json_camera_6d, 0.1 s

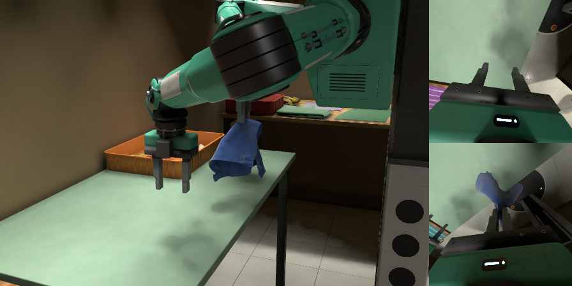R 80 -69 1138, 1 97 25, 76 -17 63, 9. L -95 95 945, 0 97 26, 94 9 -32, 55. Base. Camera 489, -1 -97 -26
{"right": {"position": [0.080, -0.069, 1.138], "rotation": [-0.655, -0.183, 0.733, 0.755, -0.173, 0.632], "gripper": 0.009}, "left": {"position": [-0.095, 0.095, 0.945], "rotation": [0.330, -0.246, 0.911, 0.944, 0.086, -0.318], "gripper": 0.055}, "base": [0.000, 0.000, 0.000]}

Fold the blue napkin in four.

{"right": {"position": [0.081, -0.067, 1.135], "rotation": [-0.719, -0.170, 0.674, 0.695, -0.182, 0.695], "gripper": 0.007}, "left": {"position": [-0.094, 0.096, 0.944], "rotation": [0.363, -0.244, 0.899, 0.932, 0.094, -0.350], "gripper": 0.051}, "base": [0.000, 0.000, 0.000]}
